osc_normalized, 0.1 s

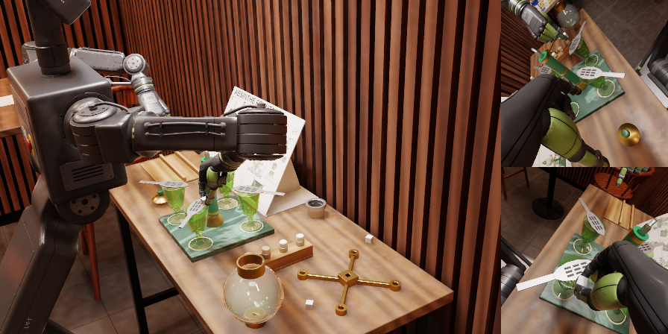R 301 -81 168, -26 0 -96, 1 100 0, 0, tips 15 41 124, 15 69 125, 6 43 69, -10 41 61, -21 40 56. L 298 277 215, 0 0 -100, 0 100 0, 72, tips 15 12 123, 15 -106 124, 6 -43 74, -10 -40 66, -22 -39 59. Base. Camera -186 -1270 858, 42 80 -43, 87 -49 -7

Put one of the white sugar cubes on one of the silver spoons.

[-0.023, 0.077, -0.012, 0.000, 0.000, 0.000, 1.00, 0.000, 0.000, 0.000, 0.000, 0.000, 0.000, 0.000, 0.000, 0.000, 0.000, 0.000, 0.000, 0.000, 0.000, 0.000, 0.002, 0.004, -0.002, 0.000, 0.000, 0.000, -0.49, 0.000, 0.000, 0.000, 0.000, 0.000, 0.000, 0.000, 0.000, 0.000, 0.000, 0.000, 0.000, 0.000, 0.000, 0.000, 0.000, 0.000, 0.000]
